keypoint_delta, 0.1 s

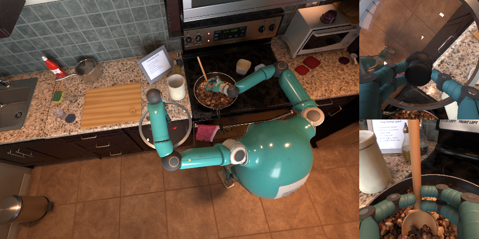R 118 1014 770, -58 46 67, 75 -1 66, 5, tips 0 -13 129, 12 9 131, -12 9 130. L -165 881 431, 1 100 0, -69 1 73, 33, tips 0 26 145, 12 -24 146, -12 -24 146. Base. Camera 1124, -7 90 43, 100 8 0

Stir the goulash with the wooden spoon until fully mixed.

R470491553506499508500499501t500517487i500485490m500485489 L500497500511500489491500511t500470488i500524491m500524490 B500500500
